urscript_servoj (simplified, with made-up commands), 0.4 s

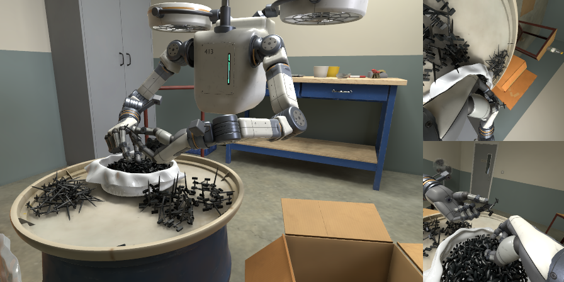R joints 15 43 -37 114 -155 32 -130, 469 -66 733, 26 53 -81, 92 11 37, 15, tips 15 25 125, 15 67 125, 7 43 74, -10 40 66, -22 39 60. L joints 30 24 -28 81 99 -59 92, 503 -10 812, 4 -94 33, -33 30 90, 0, tips 16 -39 124, 16 -55 125, 6 -44 68, -10 -42 60, -22 -40 55. Torso joints 427. Camera 999 457 972, -85 -45 -26, -47 88 1
right: servoj([0.2540, 0.7567, -0.6505, 1.9870, -2.7002, 0.5618, -2.2718])
right: rq_move(214)
right: set_thumb([0.015, 0.025, 0.125])
right: set_index([0.015, 0.067, 0.125])
right: set_middle([0.007, 0.043, 0.074])
right: set_ring([-0.010, 0.040, 0.066])
right: set_little([-0.022, 0.039, 0.060])
left: servoj([0.5176, 0.4158, -0.4865, 1.4059, 1.7295, -1.0355, 1.5973])
left: rq_move(255)
left: set_thumb([0.016, -0.039, 0.124])
left: set_index([0.016, -0.055, 0.125])
left: set_middle([0.006, -0.044, 0.068])
left: set_ring([-0.010, -0.042, 0.060])
left: set_little([-0.022, -0.040, 0.055])
set_torso([0.427])

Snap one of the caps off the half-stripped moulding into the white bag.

right: servoj([0.1822, 0.7943, -0.5496, 2.0334, -2.6080, 0.4249, -2.2921])
right: rq_move(216)
right: set_thumb([0.015, 0.026, 0.124])
right: set_middle([0.006, 0.043, 0.074])
right: set_ring([-0.010, 0.041, 0.065])
right: set_little([-0.021, 0.039, 0.060])
left: servoj([0.5181, 0.4162, -0.4865, 1.4070, 1.7292, -1.0354, 1.5990])
left: set_thumb([0.016, -0.043, 0.123])
left: set_index([0.017, -0.051, 0.124])
left: set_middle([0.006, -0.043, 0.067])
left: set_ring([-0.010, -0.042, 0.059])
left: set_little([-0.021, -0.040, 0.054])
